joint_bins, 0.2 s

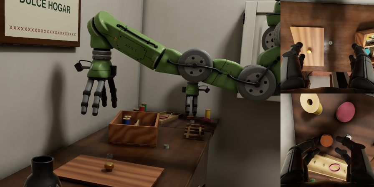R joints 40 5 74 25 132 131 -10, 462 -512 42, 0 0 -100, -22 98 0, 44, tips 18 -30 147, 18 30 146, -18 30 147, -18 -30 146. L joints 5 36 55 25 113 156 -162, 638 244 171, 0 0 -100, 0 -100 0, 126, tips 18 74 147, 18 -74 147, -18 -74 147, -18 74 147. Torso joints 837. Base. Camera 213 1164 359, 30 -94 -14, -95 -31 5

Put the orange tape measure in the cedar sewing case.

128 125 124 133 131 122 134 89 128 128 128 128 128 128 128 128 128 128 128 128 128 128 128 128 128 128 128 255 128 128 128 128 128 128 128 128 128 128 128 128 128 128 128 128
